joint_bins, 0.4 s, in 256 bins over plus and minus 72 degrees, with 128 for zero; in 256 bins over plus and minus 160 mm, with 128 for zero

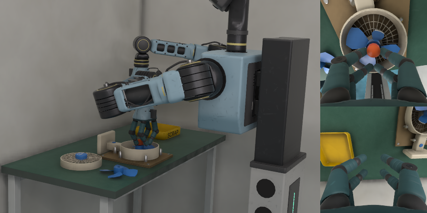R joints 94 43 -86 84 92 -97 -49, 539 -230 176, 0 0 -100, 0 100 0, 26, tips 19 -21 131, 19 21 131, -19 21 131, -19 -21 131. L joints 72 10 -81 96 73 -97 163, 399 -42 66, -1 0 -100, -17 -99 0, 20, tips 19 18 131, 19 -19 131, -19 -8 128, -19 8 128. Torso joints 654. Base. Camera -572 1534 532, 49 -85 -18, -86 -51 4

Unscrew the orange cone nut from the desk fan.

128 128 128 128 128 128 128 60 128 128 128 128 128 128 128 128 128 128 128 128 129 128 127 128 129 128 118 57 128 139 131 128 115 132 128 123 129 128 133 129 128 128 128 128
